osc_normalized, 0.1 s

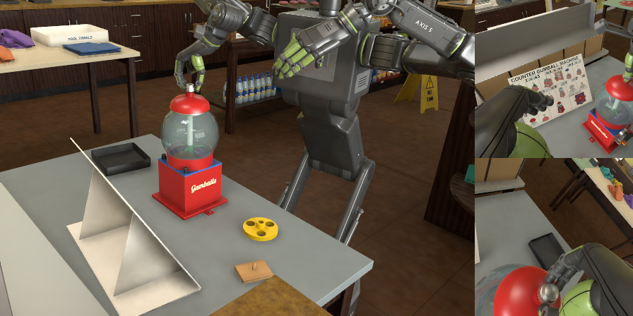R 433 -201 375, -1 1 -100, 16 -99 -1, 23, tips 15 26 124, 23 65 125, 5 63 124, -10 43 56, -22 42 51. L 415 128 489, -22 -46 -86, -90 43 0, 96, tips 15 12 123, 21 -106 124, 4 -106 125, -13 -107 122, -28 -104 102. Base. Camera 1319 617 722, -73 -53 -43, -60 80 5

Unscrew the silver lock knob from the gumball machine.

[0.003, 0.002, 0.002, 0.006, -0.008, -0.261, 0.52, 0.000, 0.000, 0.000, 0.000, 0.000, 0.000, 0.000, 0.000, 0.000, 0.000, 0.000, 0.000, 0.000, 0.000, 0.000, 0.001, 0.003, -0.001, 0.000, 0.000, 0.000, -1.00, 0.000, 0.000, 0.000, 0.000, 0.000, 0.000, 0.000, 0.000, 0.000, 0.000, 0.000, 0.000, 0.000, 0.000, 0.000, 0.000, 0.000, 0.000]
